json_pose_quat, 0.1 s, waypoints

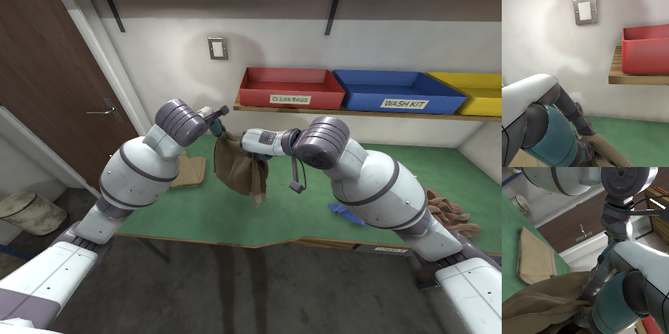R 599 40 1105, 55 16 -82, 21 92 33, 0, tips 23 48 153, 30 68 155, 5 66 154. L 699 167 1103, 38 -32 -87, -85 -48 -20, 0, tips 19 -49 152, 31 -65 155, 4 -64 155. Base. Head 6 46. Camera 184 8 1469, 70 7 -72, 10 -100 0
{"right": {"position": [0.599, 0.040, 1.105], "rotation": [0.274, 0.149, 0.941, 0.131], "gripper": 0.000, "thumb": [0.023, 0.048, 0.153], "index": [0.030, 0.068, 0.155], "middle": [0.005, 0.066, 0.154]}, "left": {"position": [0.699, 0.167, 1.103], "rotation": [0.036, 0.821, -0.510, 0.256], "gripper": 0.000, "thumb": [0.019, -0.049, 0.152], "index": [0.031, -0.065, 0.155], "middle": [0.004, -0.064, 0.155]}, "base": [0.000, 0.000, 0.000], "head": [0.098, 0.797]}

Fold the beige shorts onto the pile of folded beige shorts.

{"right": {"rotation": [0.275, 0.150, 0.941, 0.130], "thumb": [0.026, 0.081, 0.138], "index": [0.029, 0.043, 0.144], "middle": [0.006, 0.055, 0.149]}, "left": {"position": [0.699, 0.167, 1.104], "thumb": [0.025, -0.080, 0.138], "index": [0.028, -0.043, 0.144], "middle": [0.006, -0.051, 0.148]}, "head": [0.098, 0.794]}
